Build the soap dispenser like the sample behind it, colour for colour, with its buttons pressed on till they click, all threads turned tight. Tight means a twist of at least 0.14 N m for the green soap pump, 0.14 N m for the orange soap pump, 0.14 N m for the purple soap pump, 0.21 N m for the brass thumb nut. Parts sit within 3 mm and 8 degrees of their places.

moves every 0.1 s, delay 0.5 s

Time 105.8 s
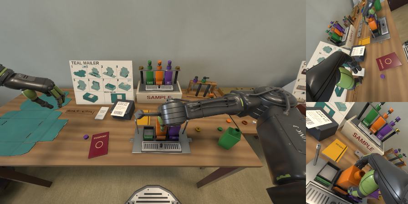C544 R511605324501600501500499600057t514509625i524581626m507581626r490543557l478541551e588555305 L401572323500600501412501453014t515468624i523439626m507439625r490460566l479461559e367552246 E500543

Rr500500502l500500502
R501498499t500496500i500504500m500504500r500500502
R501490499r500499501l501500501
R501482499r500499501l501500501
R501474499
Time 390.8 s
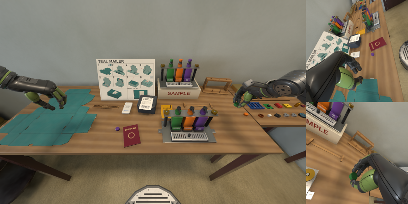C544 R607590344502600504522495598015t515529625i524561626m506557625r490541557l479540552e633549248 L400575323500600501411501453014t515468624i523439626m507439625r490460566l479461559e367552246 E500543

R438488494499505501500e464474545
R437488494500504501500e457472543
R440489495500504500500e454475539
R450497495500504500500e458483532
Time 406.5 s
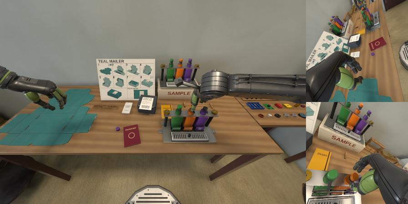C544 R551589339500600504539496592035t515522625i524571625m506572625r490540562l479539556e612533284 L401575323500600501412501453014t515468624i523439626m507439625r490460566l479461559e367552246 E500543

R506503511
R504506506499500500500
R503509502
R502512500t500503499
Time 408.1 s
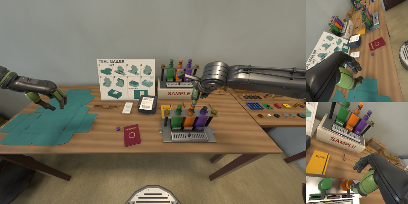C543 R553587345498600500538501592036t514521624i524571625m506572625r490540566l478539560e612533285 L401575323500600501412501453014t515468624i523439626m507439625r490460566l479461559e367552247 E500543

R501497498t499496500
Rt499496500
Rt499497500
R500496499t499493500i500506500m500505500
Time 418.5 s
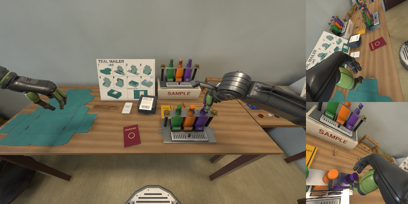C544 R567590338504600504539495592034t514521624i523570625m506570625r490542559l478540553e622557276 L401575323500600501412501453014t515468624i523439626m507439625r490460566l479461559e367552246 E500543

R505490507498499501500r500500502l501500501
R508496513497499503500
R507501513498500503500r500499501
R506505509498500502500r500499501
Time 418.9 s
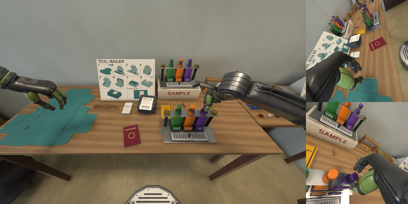C544 R567590338504600504539495592034t515522624i523571625m506572625r490541562l478540557e621557276 L401575323500600501412501453014t515468624i523439626m507439625r490460566l479461559e367552246 E500543

R503508504
R502512500r500500501
R502514500t500504499
R502517500t501506499e500502499
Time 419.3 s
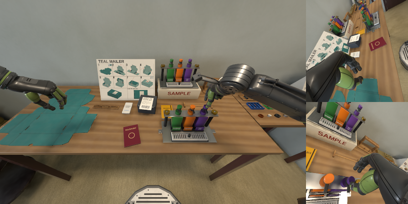C544 R569586342502600502538497592034t515522624i523571625m506572625r490541565l479539559e621555277 L401575323500600501412501453014t515468624i523439626m507439625r490460566l479461559e367552246 E500543

Rt501506500
Rt502507500
Rt502507501
hold
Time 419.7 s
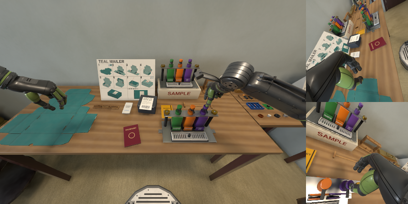C543 R570587344500600500538500592038t514518624i523571625m506572625r490540566l479539559e621556278 L401575323500600501412501453014t515468624i523439626m507439625r490460566l479461559e367552246 E500543

Rt503508501
R503511501t503508500
R503505501t503509500
R502499501
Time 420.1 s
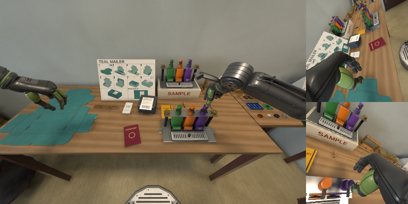C543 R570588345499600500538501592037t514519624i523571625m506572625r490540566l479539559e622556278 L401575323500600501412501453014t515468624i523439626m507439625r490460566l479461559e368552247 E500543

R502494501t502509499
R501494500t501506499
Rt499497500
Rt498494500
hold
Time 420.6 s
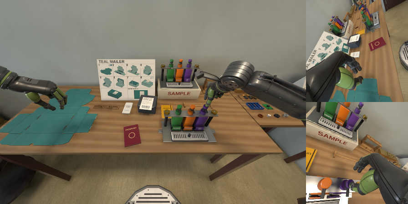C543 R570587344499600499538502592036t515521625i523571625m506572625r490540566l479539559e622555278 L401575323500600501412501453014t515468624i523439626m507439625r490460566l479461559e367552247 E500543

Rt499497500
R501502499
R500505499
R500507499
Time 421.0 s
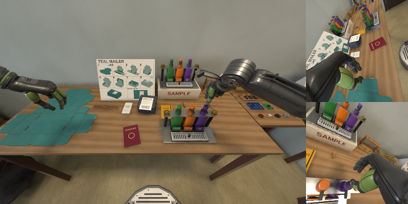C544 R570586344500600499538500592027t517529624i523571625m506572625r490540566l479539559e621555277 L401575323500600501411501453014t515468624i523439626m507439625r490460566l479461559e367552245 E500543

R501508499
R501512498500501500500
R501515498
R502518499
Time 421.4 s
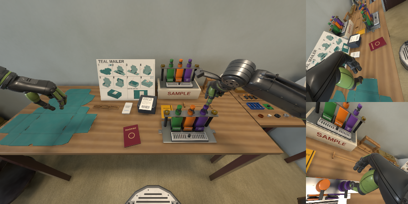C544 R570586344501600500538500592033t515523624i523571625m506572625r490540566l479539559e621555277 L401575323500600501412501453014t515468624i523439626m507439625r490460566l479461559e367552246 E500543

R503519500t501497501
R503520500
Rt502496502
Rt502495502
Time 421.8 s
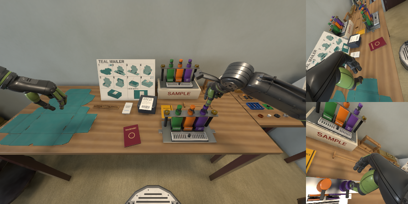C543 R570587345500600501539499592033t515523624i523571625m506572625r490540566l479539559e621556277 L401575323500600501412501453014t515468624i523439626m507439625r490460566l479461559e367552246 E500543

hold
R502518500t502494503
R502513500
R502506500t503494503
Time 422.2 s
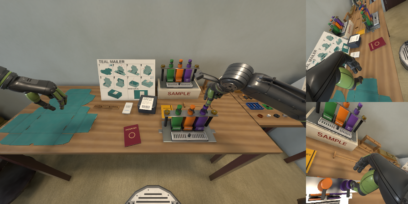C543 R570588345499600501539499592031t514525623i523571625m506572625r490540566l479539559e622556278 L401575323500600501412501453014t515468624i523439626m507439625r490460566l479461559e368552247 E500543

R502499500t502493502
R501494499
R500493498
Rt499502499
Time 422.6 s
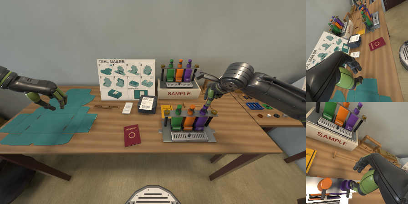C543 R570587345499600500539500592032t514525624i523571625m506572625r490540566l479539559e622556278 L401575323500600501412501453014t515468624i523439626m507439625r490460566l479461559e367552247 E500543

Rt499504498
hold
R501498500t499496499i500506500m501505500
R501492499t499488500i500513500m501513500
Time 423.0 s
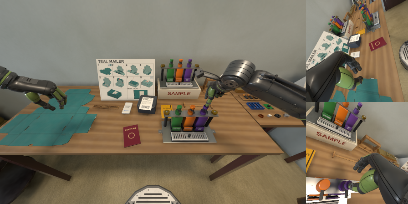C544 R570586344500600499539501592037t517519626i523571625m506572625r490540566l479539559e621555277 L401575323500600501411500453014t515468624i523439626m507439625r490460566l479461559e367552245 E500543

R502486497501497500500
R509481493501488500500m500507500
R518479487500478500500t500497500
R526482481500469501500
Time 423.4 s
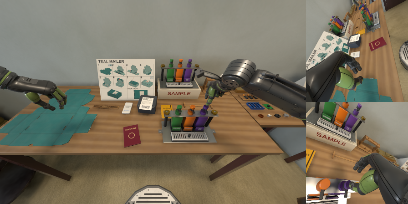C544 R570585344500600500539500592035t516522624i523571625m506572625r490540566l479539559e621555277 L401575323500600501412501453014t515468624i523439626m507439625r490460566l479461559e367552246 E500543

R531486478500462501500
R533490477500459500500
R532492478500458500500
R532493478500458500500
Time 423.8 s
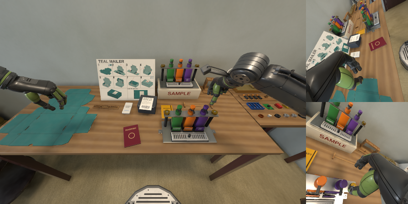C544 R572579342501600501527499596058t515510624i523583625m507584625r490540566l479539559e623554274 L401575323500600501412501453014t515468624i523439626m507439625r490460566l479461559e367552245 E500543

R531494478500459500500
R529498480500461500500
R525504482500465500500
R517509487500476500500
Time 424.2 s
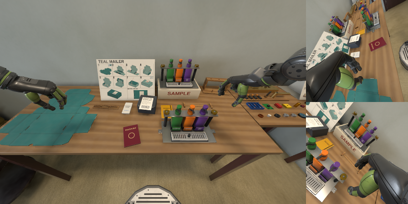C543 R585574333500600500471500596059t515509624i523584625m507584625r490540566l479539559e631554254 L400575323500600501412501453014t515468624i523439626m507439625r490460566l479461559e367552246 E500543

R509511493500487500500
R503508497
hold
hold
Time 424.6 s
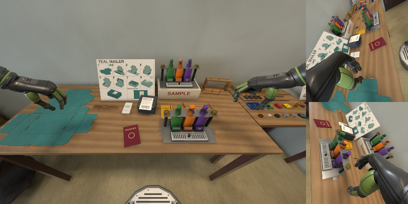C543 R597572325500600500427500568059t515509624i523584625m507584625r490540566l479539559e633553245 L400575323500600501412501453014t515468624i523439626m507439625r490460566l479461559e367552246 E500543

hold
hold
hold
hold
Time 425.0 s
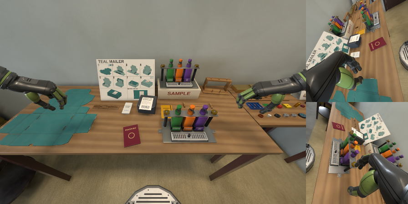C544 R602576321499600500413499549059t515509624i523584625m507584625r490540566l479539559e633554244 L400575323500600501412501453014t515468624i523439626m507439625r490460566l479461559e367552246 E500543

hold
hold
hold
hold
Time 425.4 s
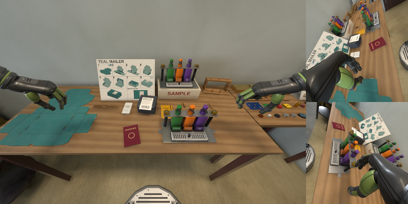C544 R602576321500600500413499549059t515509624i523584625m507584625r490540566l479539559e633554244 L400575323500600501412501453014t515468624i523439626m507439625r490460566l479461559e367552246 E500543

hold
hold
hold
hold
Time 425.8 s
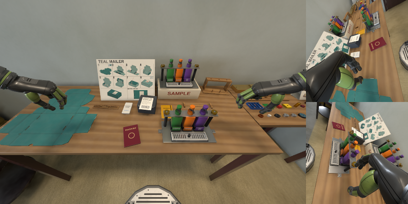C544 R602576321500600500413500549059t515509624i523584625m507584625r490540566l479539559e633554244 L400575323500600501412501453014t515468624i523439626m507439625r490460566l479461559e367552246 E500543

done
